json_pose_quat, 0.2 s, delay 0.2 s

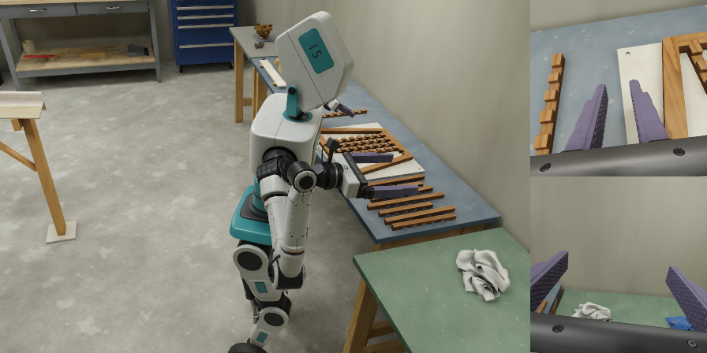R 392 -354 493, 90 43 -7, 43 -90 -1, 128. L 233 775 74, 72 42 -56, 50 -87 0, 29. Base. Camera 257 -1333 1130, -17 79 -58, 97 24 4
{"right": {"position": [0.392, -0.354, 0.493], "rotation": [0.154, -0.714, -0.160, -0.665], "gripper": 0.128}, "left": {"position": [0.233, 0.775, 0.074], "rotation": [0.121, -0.851, -0.229, -0.456], "gripper": 0.029}, "base": [0.000, 0.000, 0.000]}

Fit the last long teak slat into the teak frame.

{"right": {"rotation": [0.153, -0.714, -0.159, -0.665]}, "left": {"position": [0.185, 0.853, 0.078], "rotation": [0.125, -0.849, -0.232, -0.458], "gripper": 0.034}}
